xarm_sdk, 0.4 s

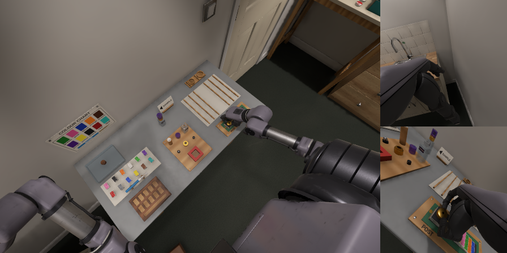R 300 -441 31, -1 0 -100, 99 15 -1, 8, tips 14 29 108, 22 61 109, 5 43 70, -11 40 62, -27 38 56. L 509 394 335, 40 14 -91, 12 -99 -10, 96, tips 15 12 123, 26 -105 124, 5 -106 125, -16 -106 122, -40 -102 103. Base. Camera 200 -40 887, 26 -26 -93, -71 -71 0
right.set_servo_cartesian([300.2, -440.9, 31.1, -179.6, -0.2, 98.5])
right.set_gripper_position(73)
right.move_thumb(14.0, 28.8, 107.6)
right.move_index(22.2, 60.8, 108.5)
right.move_middle(5.0, 43.4, 70.1)
right.move_ring(-11.4, 40.4, 62.0)
right.move_little(-27.2, 37.9, 56.0)
left.set_servo_cartesian([509.3, 394.0, 334.8, -173.9, -24.1, 4.6])
left.set_gripper_position(850)
left.move_thumb(15.0, 12.0, 123.1)
left.move_index(25.9, -105.4, 124.4)
left.move_middle(5.0, -106.2, 125.3)
left.move_ring(-16.1, -106.4, 121.7)
left.move_little(-39.7, -102.0, 103.2)
base.move(0.0, 0.0, 0.0)

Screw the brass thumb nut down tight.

right.set_servo_cartesian([297.5, -441.0, 31.0, -179.9, 0.1, 54.1])
right.set_gripper_position(0)
right.move_thumb(16.5, 38.0, 104.1)
right.move_index(21.3, 51.2, 104.0)
right.move_middle(5.0, 43.4, 65.6)
right.move_ring(-11.5, 40.9, 57.5)
right.move_little(-27.2, 38.4, 52.9)
left.set_servo_cartesian([509.3, 394.0, 334.8, -173.8, -24.1, 4.6])
base.move(0.1, -0.1, 0.0)
